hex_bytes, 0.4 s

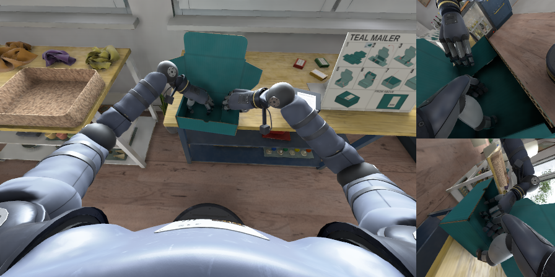R 113 474 435, 5 86 50, -98 -5 18, 41, tips 15 20 124, 21 78 126, 4 74 125, -13 74 122, -27 78 110. L -36 521 466, 2 100 8, -100 1 9, 60, tips 15 -8 124, 21 -82 125, 4 -84 125, -13 -85 122, -27 -87 109. Base. Head 3 59. Camera 1288, 0 85 52, 100 0 0

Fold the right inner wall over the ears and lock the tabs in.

82B7C0947976811796A428028427FE8008008007FF7FE8018007888018017CB800800800800800800800642800800800800800800800800800800800800800800800800800800800800
